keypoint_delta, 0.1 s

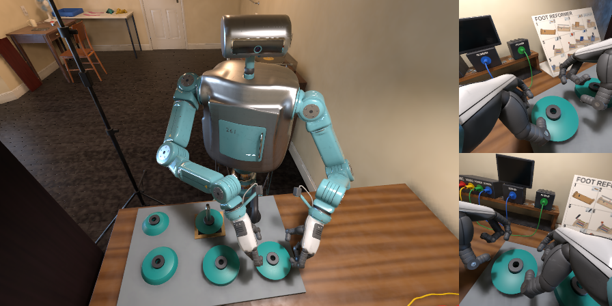R 107 652 280, 52 86 0, -3 2 -100, 30, tips 16 16 108, 16 78 109, 6 44 74. L 190 658 278, -52 85 1, 3 1 100, 31, tips 16 -15 107, 16 -79 108, 6 -44 74. Base. Camera 1566, 1 67 74, 100 -1 0

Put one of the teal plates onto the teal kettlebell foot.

R517527495514489506518488497t500499500i500501500m500500500 L486522499483490501487491492t500500500i500500500m500500500
